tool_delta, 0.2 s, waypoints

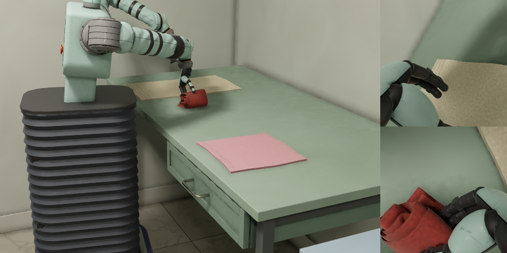R 2 601 2101, 44 62 -65, -35 78 52, 43, tips 13 11 106, 18 67 107, 2 66 107. L -50 512 2340, 0 100 0, -100 0 9, 54, tips 13 -6 104, 18 -73 105, 3 -73 105. Base. Camera 1445, 0 33 94, 100 0 0

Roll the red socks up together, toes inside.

R500499497500500500521t500490499i499510498m501511498 L500500500t500501500i500499500m500500500
